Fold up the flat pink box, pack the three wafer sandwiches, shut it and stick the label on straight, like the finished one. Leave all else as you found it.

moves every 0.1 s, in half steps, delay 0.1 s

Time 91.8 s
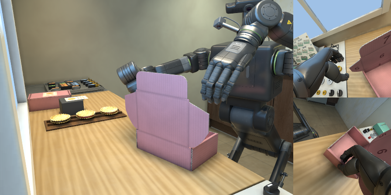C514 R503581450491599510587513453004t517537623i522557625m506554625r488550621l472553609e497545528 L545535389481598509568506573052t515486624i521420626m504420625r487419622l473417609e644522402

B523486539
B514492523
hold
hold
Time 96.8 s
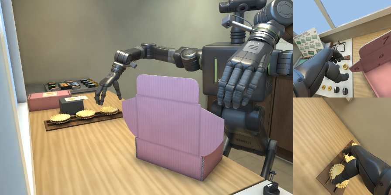C514 R453573532500600501419501441096t515489623i521604625m504605625r487606621l472603603e507516617 L549534383480598508562507578052t515486624i521420626m504420625r487419622l473417609e646522403

R479506543497538501500
R492502518500518500500
R498500506
hold
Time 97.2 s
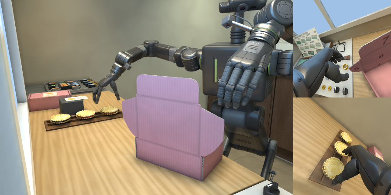C514 R450574538500600500410500457096t515489623i521604625m504605625r487606621l472603603e509514618 L549534383480598508562507578052t515486624i521420626m504420625r487419622l473417609e646522403

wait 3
R503496499
R506496496 L505498498
hold
hold
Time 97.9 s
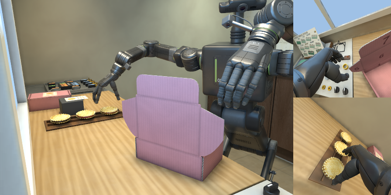C514 R450574538500600500410500457096t515489623i521604625m504605625r487606621l472603603e508515618 L549534382480598507562507578052t515486624i521420626m504420625r487419622l473417609e647522403

L503500499
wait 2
Lt500501500i500499500
Lt500506501i500492501m500496500r500507498l500502500
Lt500515501i501483501m501487501r501526488l502517498
Lt500521499i502482500m502479501r502538468l505537484
Lt500519498i502484498m502479500r502531453l506540463
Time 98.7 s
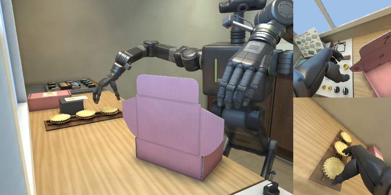C514 R450574538500600500410500457096t515489623i521604625m504605625r487606621l472603603e508515618 L549534382480598508562507578073t515497626i522407627m504411626r488437614l474429609e647522403

Li502491498r502515463l504523457
Lm501494499l501507468
Ll500500486
Lr500499495l500500495
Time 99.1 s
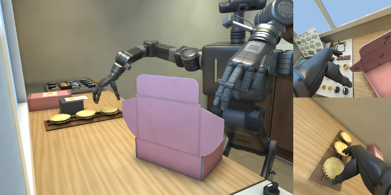C514 R450574538500600500410500457096t515489623i521604625m504605625r487606621l472603603e508515618 L549534382480598508562507578096t515512623i524395624m506394626r490461571l479461563e647522403

hold
Ri501501500r500491501l500499501
Ri502501500m501501500r500463496l501480506
Rt500499500i502501500m502501500r502439470l505449498
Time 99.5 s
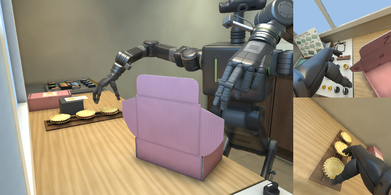C514 R450574538500600500410500457096t515489623i522605624m504605625r487599622l473602604e508515618 L549534382480598508562507578096t515512623i524394624m507394626r490460567l478461560e647522403

Rm502501500r503448450l507439471
Rr502475452l504460454
Rr501496474
Rl500500482
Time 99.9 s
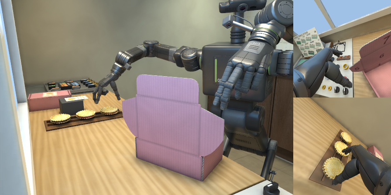C514 R450574538500600500410500457096t515488623i523605625m506606625r490540571l478538571e508515618 L549534382480598508562507578096t515512623i524394624m507394626r490460567l478461560e647522403

Rr500500498
R504510502500492500500t500501500i501499500m500499500r500500499l500501497
R507532503500476500500r500500499l501500498
R508548506500470500500l501500499
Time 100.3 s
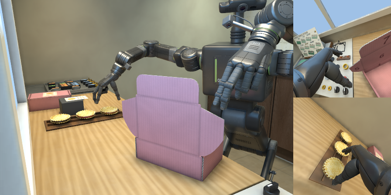C514 R451575538500600500411500454096t515489623i524603625m506605625r490540567l478539560e509514618 L549534382480598508562507578096t515512623i524394624m507394626r490460567l478461560e647522403

R507546503499476502500i500503499
R506538501500488500500
R504532500500494500500
R503522499
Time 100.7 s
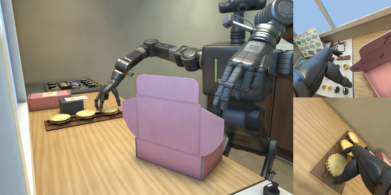C514 R452584539500600500419500442096t515489623i524602626m506605625r490540566l479539560e509514618 L549534382480598508562507578096t515512623i524394624m507394626r490460567l478461560e647522403

hold
hold
hold
Rt500509501i500497500m500495500
Ri500491500m500489500
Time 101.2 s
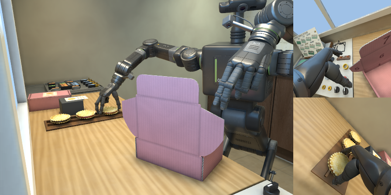C514 R452587538500600500419500441096t515490623i524602626m506605625r490540566l479539560e508514618 L549534382480598508562507578096t515512623i524394624m507394626r490460567l478461560e647522403

Rt500508501i500491500m500488500
Rt500506501m500495500
Rt500501500i500508499
Rt500507501i500502500m500499500r500500499l500501499
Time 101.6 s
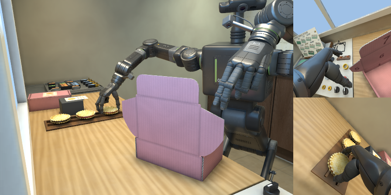C514 R452587538500600500419500441083t515497624i524594626m506595625r490540566l479539560e509514618 L549534382480598508562507578096t515512623i524394624m507394626r490460567l478461560e647522403

Rt500507501i500499500m500496500r500500497l500500498
Rl501500497
Rm500495500r500500497l501500497
Rr500500497
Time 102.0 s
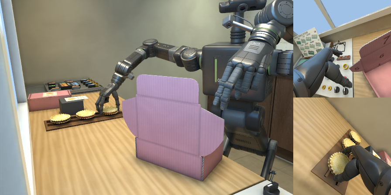C514 R452587538500600500419500441082t515499625i524596626m506596625r490540564l479539557e509514618 L549534382480598508562507578096t515512623i524394624m507394626r490460567l478461560e647522403

Rr500500497l500501498
Rr500501498l500501498
R502490501
R502476501
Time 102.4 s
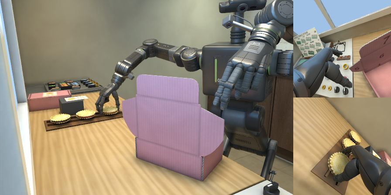C514 R452586539500600500419500441082t515499625i524596626m506596625r490541560l479540554e509514618 L549534382480598508562507578096t515512623i524394624m507394626r490460567l478461560e647522403

R502462501r500501499l500501499 L503498499
R503452499
R503448499
R503450499
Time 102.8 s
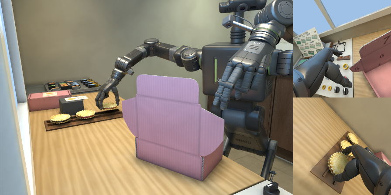C514 R452578539500600500419500441082t515499625i524596626m506596625r490542559l479541554e510512619 L549534382480598508562507578096t515512623i524394624m507394626r490460567l478461560e647522403

R503462499
R503476499e503506503
R500486500
hold
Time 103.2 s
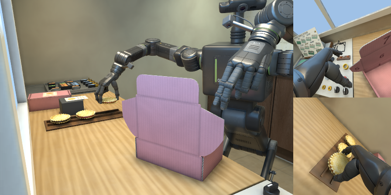C514 R452573539500600500419500441082t515499625i524596626m506596625r490542559l479541554e511513620 L549534382480598508562507578096t515512623i524394624m507394626r490460567l478461560e647522403

hold
R503498499
hold
R508498492
R530494461500504500500
R554492425500508500500
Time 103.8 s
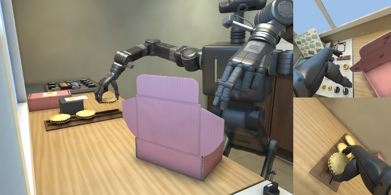C514 R452573538500600500419500441082t515499625i524596626m506596625r490542559l479541554e510513619 L549534382480598507562507578096t515512623i524394624m507394626r490460567l478461560e647522403

R568492403500508500500
R570492397500510500500
R569490399500510500500
R571490400500510500500
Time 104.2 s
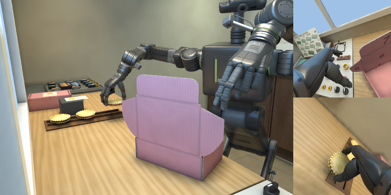C514 R465572519500600500415500447082t515499625i524596626m506596625r490542559l479541554e498524609 L549534382480598508562507578096t515512623i524394624m507394626r490460567l478461560e647522403

R571490400500508500500
R568492401500508500500e432576373
R569492399502508501500
R571490400502508501500
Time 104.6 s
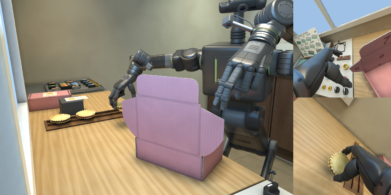C514 R478571499500600500412500452082t515499625i524596626m506596625r490542559l479541554e484539584 L549534382480598507562507578096t515512623i524394624m507394626r490460567l478461560e647522403

R571492400500508500500
R571494400500508500500e480512348
R568494401500508500500e490478356
R569494399500506500500e497454364
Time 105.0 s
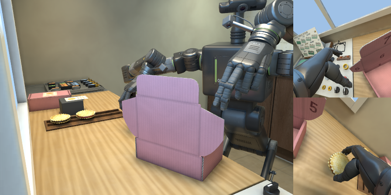C514 R492570479500600500410500457082t515499625i524596626m506596625r490542559l479541554e479543554 L549535382480598508562507578096t515512623i524394624m507394626r490460567l478461560e647522403

R568494401500506500500e508446371
R568496401500506500500e520438372
R566494402500508500500e530432380
R567494400498508499500e541428385
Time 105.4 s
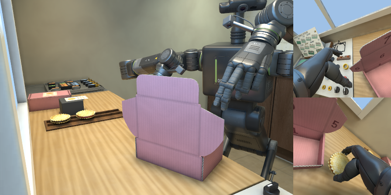C514 R505569459500600501408500461082t515499625i524596626m506596625r490542559l479541554e483531528 L549534382480598508562507578096t515512623i524394624m507394626r490460567l478461560e647522403

R567494400500508500500e552426388
R567494400499506502500e566430391
R567494400497506501500e572454398
R562498405498506499500e575484406
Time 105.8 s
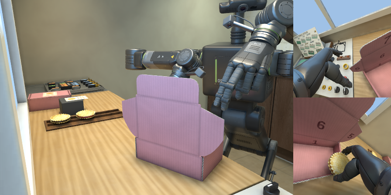C514 R518569439499600501406500466082t515499625i524596626m506596625r490542559l479541554e495518507 L549534382480598508562507578096t515512623i524394624m507394626r490460567l478461560e647521403

R544522432498506499500e554514434
R526548455e535530458
R507570479e515540480
R500574489e510542487
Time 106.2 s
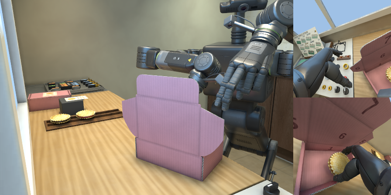C514 R527575425500600500405500469082t515499625i524596626m506596625r490542559l479541554e504522496 L550535382480598508562507578096t515512623i524394624m507394626r490460567l478461560e647522403

R500566496
R501554498
R500540500
R497528501t499504500m500497500
